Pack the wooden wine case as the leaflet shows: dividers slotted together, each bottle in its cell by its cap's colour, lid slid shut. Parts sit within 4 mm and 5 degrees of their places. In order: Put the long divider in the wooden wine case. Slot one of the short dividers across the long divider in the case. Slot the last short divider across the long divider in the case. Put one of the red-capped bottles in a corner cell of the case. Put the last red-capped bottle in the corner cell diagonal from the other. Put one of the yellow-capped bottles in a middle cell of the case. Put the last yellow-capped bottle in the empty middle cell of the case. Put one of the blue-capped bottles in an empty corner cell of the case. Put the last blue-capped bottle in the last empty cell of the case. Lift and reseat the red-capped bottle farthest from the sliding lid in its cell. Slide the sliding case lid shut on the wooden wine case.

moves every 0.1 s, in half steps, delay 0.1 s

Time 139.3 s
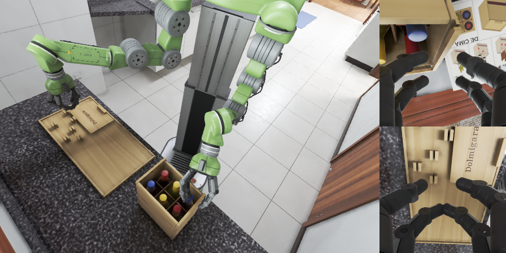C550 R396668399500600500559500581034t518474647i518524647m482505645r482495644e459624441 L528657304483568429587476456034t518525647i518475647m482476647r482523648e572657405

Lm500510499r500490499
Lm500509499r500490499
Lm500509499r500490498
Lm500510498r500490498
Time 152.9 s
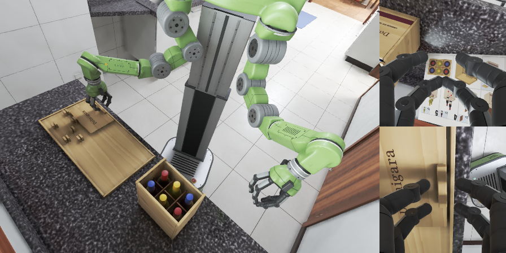C550 R412701435500600500566500575030t518477647i518523647m482523647r482477646e484649461 L580655307459588476582524448034t518523647i518474647m482495647r482504646e595640387

hold
R502514502
R502530502
R502534502
R500526502
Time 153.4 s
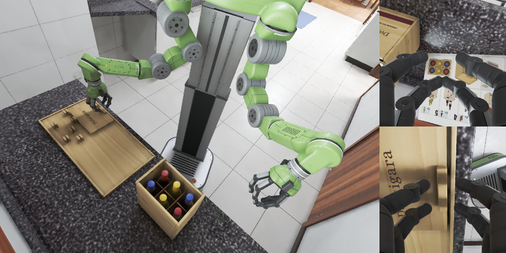C550 R412706435500600500566500575030t518477647i518523647m482523647r482477646e484651461 L580655307459588476582524448034t518523647i518474647m482495647r482504646e595640387

R500514502
hold
hold
hold
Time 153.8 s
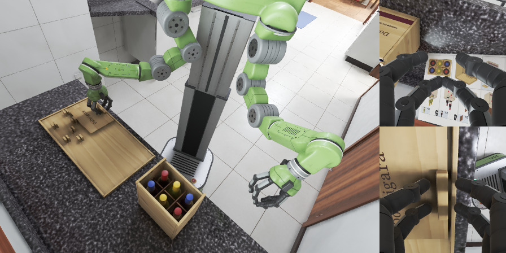C550 R412708435500600500566500575030t518477647i518523647m482523647r482477646e484652461 L580655307459588476582524448034t518523647i518474647m482495647r482504646e595640387

Rt500505500i500495500m500495500r500505500
hold
Rt500505500i500495500m500495500r500505500
Rt500505500i500495500m500495500r500505500
Rt500505500i500495500m500495500r500505500
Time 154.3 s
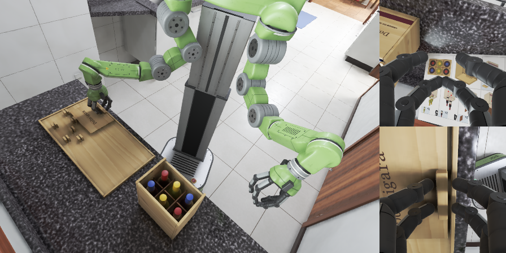C550 R412708435500600500566500575020t518483647i518518647m482518647r482482646e484652461 L580655307459588476582524448034t518523647i518474647m482495647r482504646e595640387

Rt500505500i500495500m500495500r500505500
Rt500505500i500495500m500495500r500505500
Rt500501500i500498500m500499500r500505500
Rt501505497i500493497m500492497r500507497
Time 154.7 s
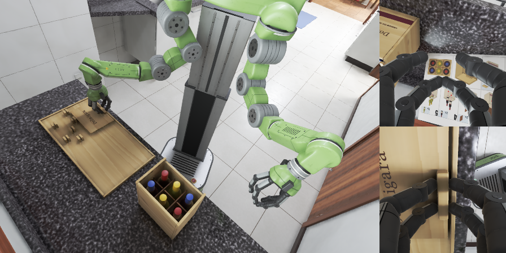C550 R412708435500600500566500575011t518487647i518515647m482514647r482486647e484652461 L580655307459588476582524448034t518523647i518474647m482495647r482504646e595640387

Rt501515493i500479490m500479490r500519491
Rt500523488i500468482m500468482r500530483
Rt500524487i500466480m500466479r500533480
R502486502
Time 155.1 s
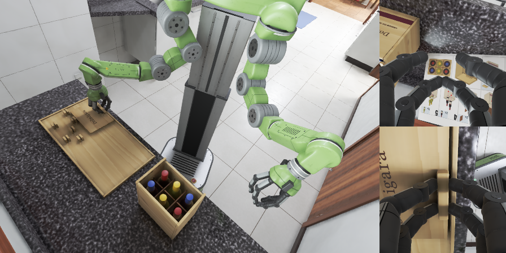C550 R412708435500600500566500575008t518489646i518513646m482512646r482488646e484652461 L580655307459588476582524448034t518523647i518474647m482495647r482504646e595640387

R502462502m500467480
R500434498
R500408490e483472492
R500400471e471476483
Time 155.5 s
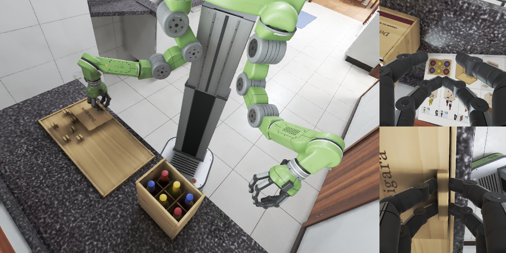C550 R412701434500600500566500575008t519489646i518513646m482512646r482488646e484649461 L580655307459588476582524448034t518523647i518474647m482495647r482504646e595640387

R497406448e461476475
R494422425
R492436410
R495446403
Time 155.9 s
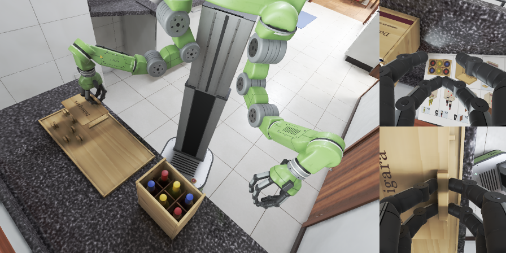C550 R412681424500600500566500575008t519489646i518513646m482512646r482488646e477643457 L580655307459588476582524448034t518523647i518474647m482495647r482504646e595639387

R498448401
R504448402
R512450402
R520452402
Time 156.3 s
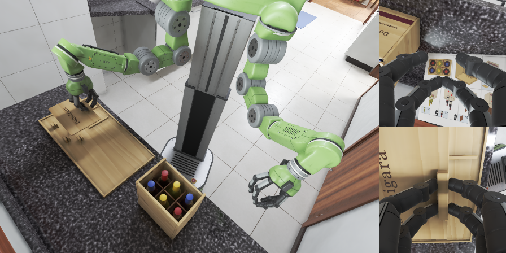C550 R411669399500600501566499575008t519489646i518513646m482512646r482488646e468632443 L580655307460588476582524448034t518523647i518474647m482495647r482504646e595640387

R530454404
R542458407
R551462409
R563466414
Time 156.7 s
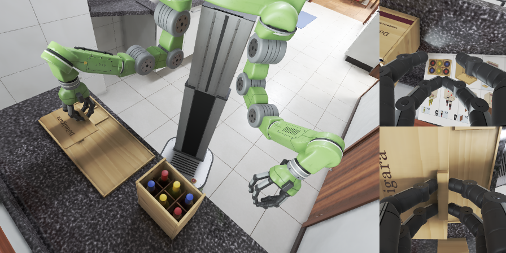C550 R417661381500600501566499575008t519489646i518513646m482512646r482488646e466626434 L580655307460588476582524448034t518523647i518474647m482495647r482504646e595640387

R571470420
R578474427
R585474433
R590476438
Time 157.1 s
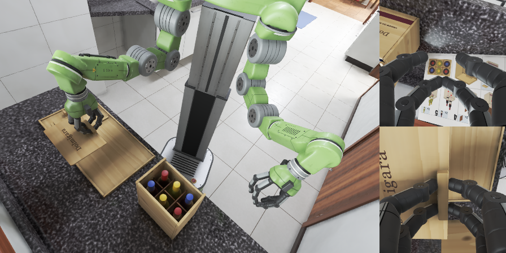C550 R432655363500600501566500575008t519489646i518513646m482512646r482488646e470620424 L580655307460588476582524448034t518523647i518474647m482495647r482504646e595640387

R593478443
R597482450
R600482457
R603484464
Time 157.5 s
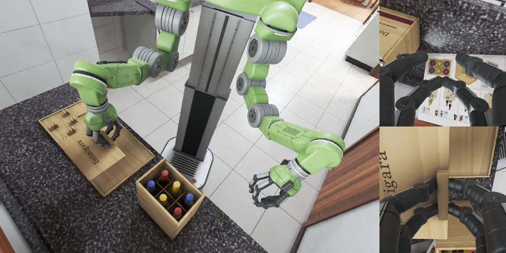C550 R452651350500600500566500575008t519489646i518513646m482512646r482488646e477616417 L580655307460588476582524448034t518523647i518474647m482495647r482504646e595640387

R605484470
R608488477
R610490484
R610496492
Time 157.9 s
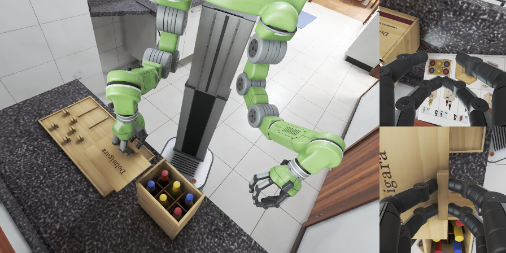C550 R478648342499600500566500575008t519489646i518513646m482512646r482488646e489613413 L580655307459588476582524448034t518523647i518474647m482495647r482504646e595640387

R611500500t499523487i501467480m501468481r501532480
R611504509
R609506516
R607510524
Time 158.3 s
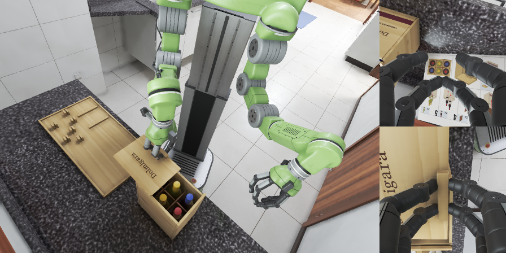C550 R499648341499600500566500575008t518489646i518512646m482512646r482488646e497613414 L580655307459588476582524448034t518523647i518474647m482495647r482504646e595640387

R604514530
R605516534
R603518536
R596524536
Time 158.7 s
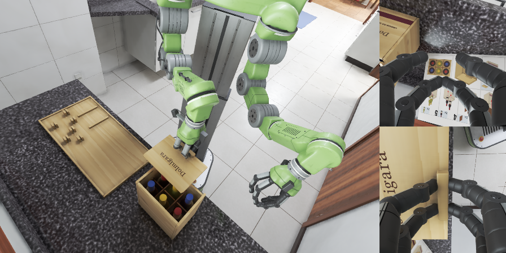C550 R525652348499600500566501575008t518489646i518512646m482512646r482489646e509618418 L580655307459588476582524448034t518523647i518474647m482495647r482504646e595639387

R589530532500500498500e535524510
R564538525e524518510
R530538513e510516509
R505530503e501514504
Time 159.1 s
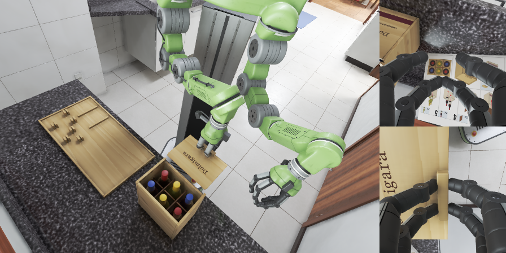C550 R542659353500600500566500575008t518489646i518512646m482512646r482489646e514622421 L580655307459588476582524448034t518523647i518474647m482495647r482504646e595640387

R498514502e500508502
Re500502500
hold
hold
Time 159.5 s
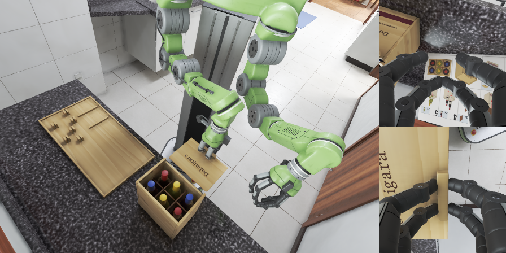C550 R542662353500600500566500575008t518489646i518512646m482512646r482489646e514623421 L580655307459588476582524448034t518523647i518474647m482495647r482504646e595640387

hold
hold
R497496503
hold
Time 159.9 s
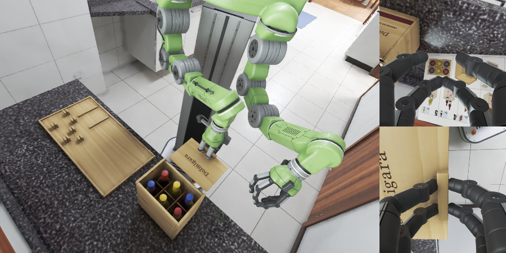C550 R542662353500600500566500575008t518489646i518512646m482512646r482489646e514623421 L580655307459588476582524448034t518523647i518474647m482495647r482504646e595640387

R497498503
hold
hold
R492498498498498502500
R488500491497498503500
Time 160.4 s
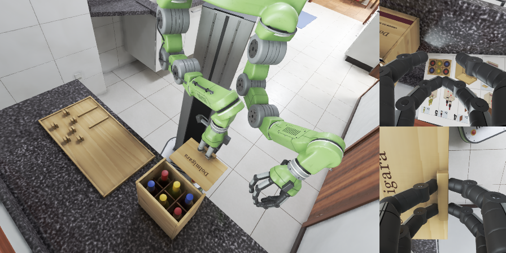C550 R542662353500600500566500576008t518489646i518512646m482512646r482489646e513623421 L580655307459588476582524448034t518523647i518474647m482495647r482504646e595640387

R484500488
R486500489
R489498493
hold
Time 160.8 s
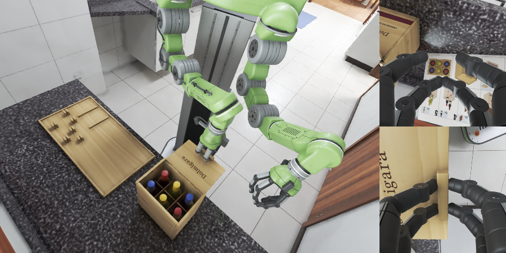C550 R539662350499600499565501576008t518489646i518512646m482512646r482489646e513623419 L580655307459588476582524448034t518523647i518474647m482495647r482504646e595640387

hold
hold
R485498486
R467500466
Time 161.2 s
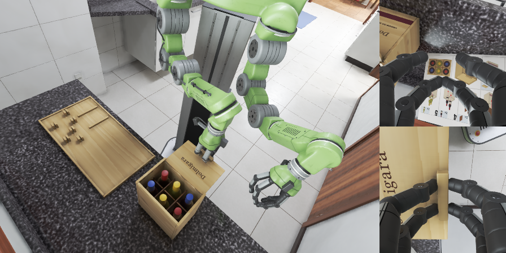C550 R539662349499600499565501576008t518489646i518512646m482512646r482489646e513622418 L580655307459588476582524448034t518523647i518474647m482495647r482504646e595640387

R450500448
R442500438
R439498435
R442498440
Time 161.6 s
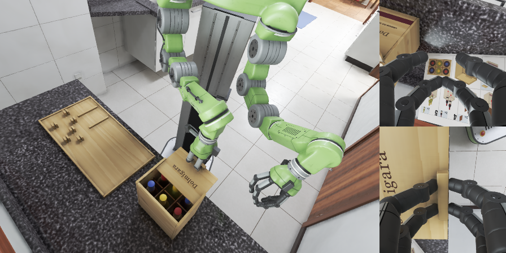C550 R530663339499600500565501576008t518489646i518512646m482512646r482489646e510621411 L580655307459588476582524448034t518523647i518474647m482495647r482504646e595640387

R453496454
R466496470
R478498481
R486498489498500502500
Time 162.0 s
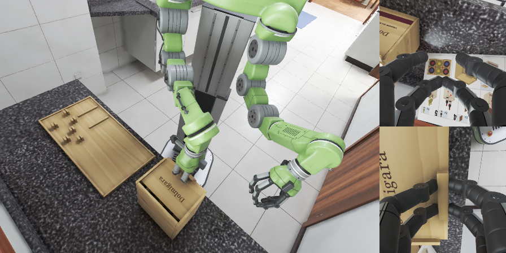C550 R519663327499600500565501576008t518489646i518512646m482512646r482489646e506617402 L580655307459588476582524448034t518523647i518474647m482495647r482504646e595640387

R491496496
R496498501
hold
hold
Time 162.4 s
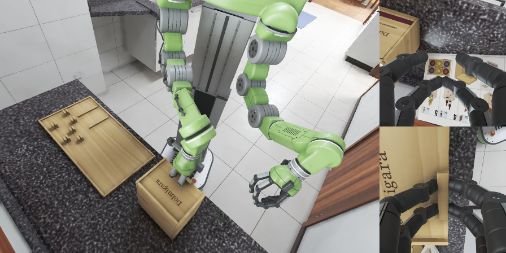C550 R518663326498600499565502576008t518489646i518513646m482512646r482489646e506617401 L580655307459588476582524448034t518523647i518474647m482495647r482504646e595640387

Rt500512495i500482492m500482493r500518492
R498496502t500501500i500499500m500499500r500501500
Rt500499500i500501500m500501500r500499500
R497496503t500498500i500501500r500499500
R497496503t500498499i500501499m500501499r500498499
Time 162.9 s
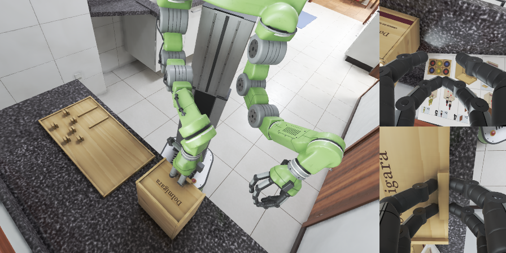C550 R518662326498600499565502576013t518487647i518516647m482515647r482487646e506617401 L580655307459588476582524448034t518523647i518474647m482495647r482504646e595640387

R497492503t500498499i500501499m500501499r500498499
R497480505t500492500i500508499m500508499r500492500
R494468509t500486501i500515500m500515500r500486501
R476462523t500483501i500518500m500518500r500482501
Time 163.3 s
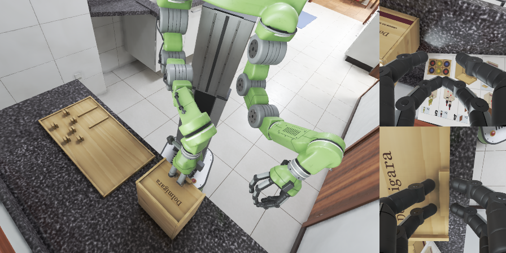C550 R518659326498600499565502576029t518479646i518523646m482522646r482479646e506615401 L580655307459588476582524448034t518523647i518474647m482495647r482504646e595640387

R456458539t500487500i500512500r500486500
R441464552i500506500
R435472559m500502500r500496500
R438480558e472498543
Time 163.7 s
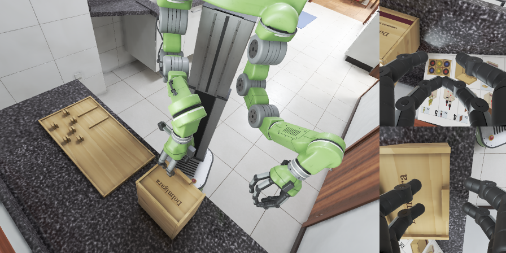C550 R507651335498600498565503576053t518466646i518535646m482535646r482466646e500612410 L580655307459588476582524448034t518523647i518474647m482495647r482504646e595640387

R445484551e476504535
R461490538e482504525
R475494527e488502516
R488498516e494500507
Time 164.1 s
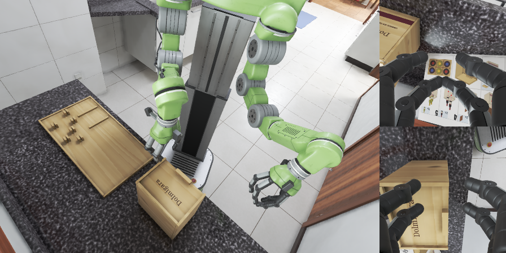C550 R498649343499600498565502576053t518466646i518535646m482535646r482465647e497613416 L580655307459588476582524448034t518523647i518474647m482495647r482504646e595640387

Re498498500
hold
hold
hold
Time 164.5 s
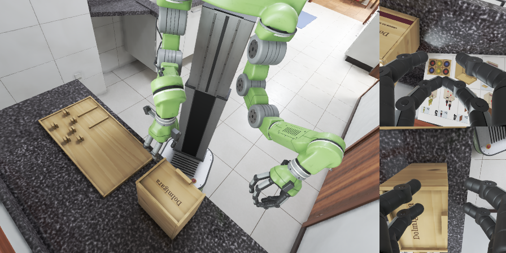C550 R498649344498600499565502576053t518466646i518535646m482535646r482465647e496613417 L580655307459588476582524448034t518523647i518474647m482495647r482504646e595640387

hold
hold
hold
hold
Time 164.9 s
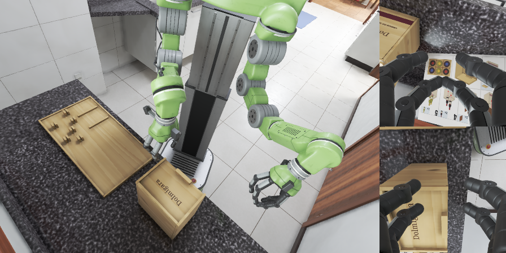C550 R498649344498600499565502576053t518466646i518535646m482535646r482465647e496613417 L580655307459588476582524448034t518523647i518474647m482495647r482504646e595640387

hold
R497498503
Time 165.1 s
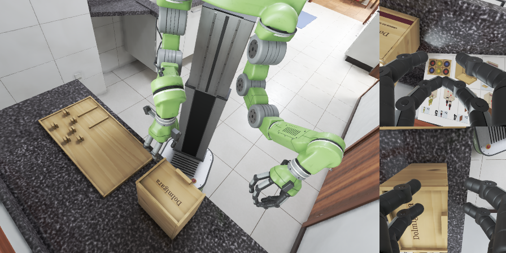C550 R498649344498600499565502576053t518466646i518535646m482535646r482465647e496613417 L580655307459588476582524448034t518523647i518474647m482495647r482504646e595640387

done
